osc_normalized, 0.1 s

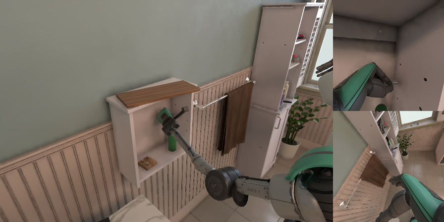R 245 -476 433, 74 35 -57, 12 -90 -41, 96, tips 15 -12 123, 21 106 124, 4 106 125, -13 107 122, -28 104 102. L 746 4 175, 30 -73 -62, -90 -1 -43, 0, tips 14 -40 125, 16 -52 126, 6 -44 73, -10 -40 65, -21 -39 59. Camera 49 685 704, 66 -61 -45, -68 -73 -2

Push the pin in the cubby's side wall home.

[-0.001, 0.007, 0.002, 0.000, 0.000, -0.002, -1.00, 0.000, 0.000, 0.000, 0.000, 0.000, 0.000, 0.000, 0.000, 0.000, 0.000, 0.000, 0.000, 0.000, 0.000, 0.000, 0.000, -0.024, 0.000, 0.000, 0.000, -0.002, 1.00, 0.000, 0.000, 0.000, 0.000, 0.000, 0.000, 0.000, 0.000, -0.009, 0.000, 0.000, 0.000, -0.001, -0.004, -0.009]
